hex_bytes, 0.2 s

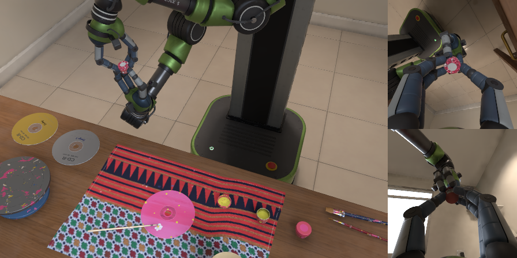R -185 611 792, -20 -98 -3, -75 13 64, 14, tips 0 -19 145, 12 10 145, -12 14 146. L -191 586 788, 21 97 11, -89 23 -40, 23, tips 0 22 144, 12 -19 146, -12 -17 146. Camera 702, 1 73 68, 100 -1 0

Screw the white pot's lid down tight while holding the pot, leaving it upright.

800800800800800800FEE800800800800800800800800800800800800800800800CF08008A783580075F83480079F81A
